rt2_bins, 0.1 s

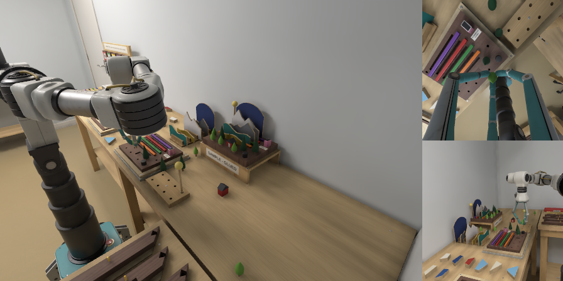R 291 -209 131, 0 -1 -100, -98 -20 1, 16, tips 0 -14 199, 11 7 199, -14 8 199. Base. Camera 31 -996 554, 56 67 -48, 76 -65 -2

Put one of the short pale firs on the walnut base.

0 128 149 124 128 128 128 254 128 128 128 128 128 128 128 128 128 128 128 128
